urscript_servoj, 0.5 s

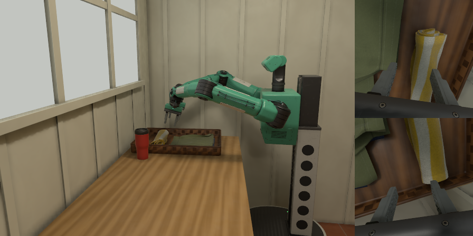R joints 115 22 -117 77 -74 69 -45, 736 -125 160, 25 2 -97, 97 8 25, 54. L joints 112 13 -113 75 103 -73 -28, 721 36 158, 25 1 -97, 97 7 25, 56. Torso joints 514. Base. Camera 225 1802 585, 24 -95 -21, -97 -24 -1
servoj([2.0033, 0.3864, -2.0469, 1.3460, -1.2883, 1.2003, -0.7847]) # right
rq_move(129) # right
servoj([1.9606, 0.2289, -1.9671, 1.3004, 1.7958, -1.2687, -0.4888]) # left
rq_move(126) # left
set_torso([0.514])
set_base([0.000, 0.000, 0.0000])

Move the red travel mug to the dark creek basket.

servoj([2.0136, 0.3810, -2.0440, 1.3418, -1.2794, 1.2222, -0.7877]) # right
servoj([1.9923, 0.2777, -1.9854, 1.3644, 1.7873, -1.2118, -0.3564]) # left
rq_move(0) # left
set_base([0.000, 0.000, -0.0003])
